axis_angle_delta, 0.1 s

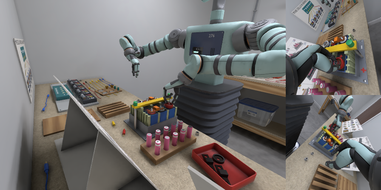R 391 -214 206, 0 0 -100, 17 99 0, 15, tips 13 20 104, 13 58 105, 5 36 62. L 368 52 126, -1 1 -100, -66 75 1, 7, tips 13 -26 104, 13 -55 105, 6 -36 61. Base. Camera 831 476 378, -55 -76 -34, -81 58 2

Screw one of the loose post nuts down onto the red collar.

right position: 0.0 0.0 0.0; gripper: 1.5; thumb: 0.0 0.0 0.0; index: 0.0 0.0 0.0; middle: 0.0 0.0 0.1
left position: 0.1 0.0 0.1; rotation: 0.01 -0.04 1.00 18.5; gripper: 0.1; thumb: 0.0 -0.4 0.0; index: 0.0 0.5 0.0; middle: 0.0 0.0 0.2
base: 0.0 0.0 0.0
